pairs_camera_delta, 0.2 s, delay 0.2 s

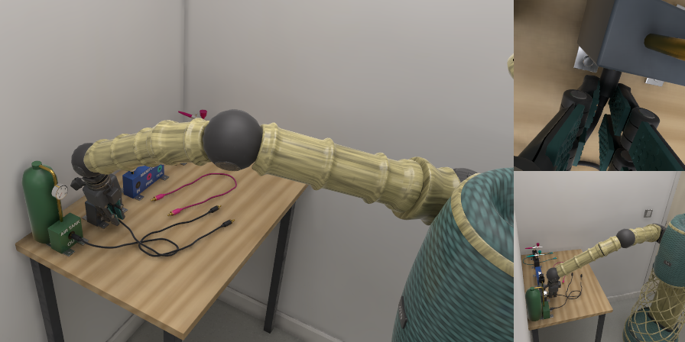R -408 125 1441, 4 66 75, 48 -67 57, 12. Base. Camera 1856, 9 -82 -57

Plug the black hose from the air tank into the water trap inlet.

position x=-8 y=-1 z=+2 rotation rx=+8.6 ry=+2.4 rz=-2.8 grip=-12 | base forward=+0 left=+0 turn_left=+0.0
